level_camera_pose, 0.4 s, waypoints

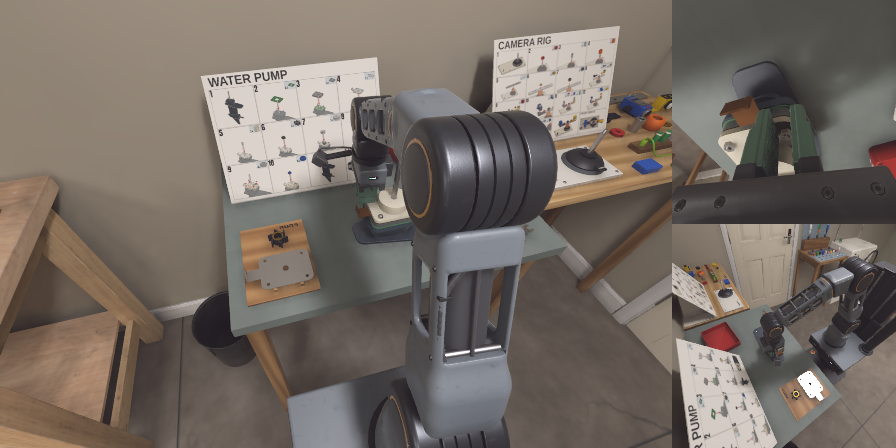R 66 492 523, 0 100 0, -14 0 99, 15. Base. Head -14 49. Camera 590, 0 75 66, 100 0 0
R516623381500600500486500599015 B500500500 E500500

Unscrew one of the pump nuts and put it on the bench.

R518623384500600500575500566015
